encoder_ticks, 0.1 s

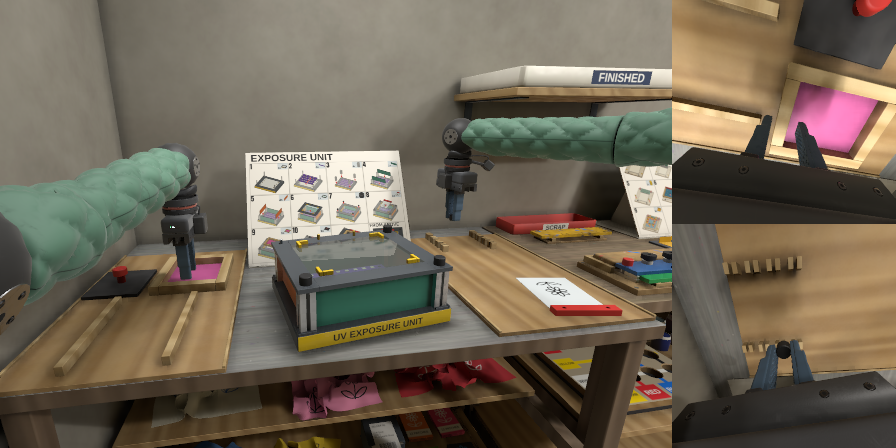R joints 39 51 -36 71 58 -89 111, 830 -638 101, 0 -1 -100, -97 26 0, 19. L joints 50 5 -42 56 34 -93 96, 955 25 58, 0 -1 -100, 91 -41 1, 34. Torso joints 829. Base. Camera 213 161 353, 80 -54 -28, -56 -83 0
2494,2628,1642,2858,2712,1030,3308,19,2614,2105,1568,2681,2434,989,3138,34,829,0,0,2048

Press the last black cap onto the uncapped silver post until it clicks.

2499,2610,1624,2915,2706,1008,3331,0,2614,2106,1568,2683,2434,987,3139,34,828,0,0,2048
